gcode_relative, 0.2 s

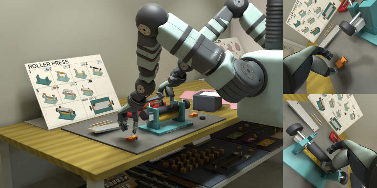R 490 4 107, 0 0 -100, 99 -12 0, 37, tips 12 15 104, 19 65 105, 6 65 106, -9 35 48. L 493 220 55, -1 0 -100, -100 4 1, 36, tips 12 -15 104, 20 -64 105, 5 -63 105, -8 -34 55. Base. Camera -460 1219 493, 65 -73 -22, -75 -66 -2

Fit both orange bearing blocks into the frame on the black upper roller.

T1 G91 G1 X-0.3 Y-4.9 Z27.6 A0.0 B0.0 C0.0 S38.7
T1 M100 (thumb) 0.0 1.8 0.0
T1 M100 (index) 0.5 -1.5 0.0
T1 M100 (middle) -0.5 -2.0 0.0
T1 M100 (ring) 0.5 -0.8 2.8
T2 G91 G1 X0.0 Y0.0 Z0.0 A0.0 B0.0 C0.0 S35.7
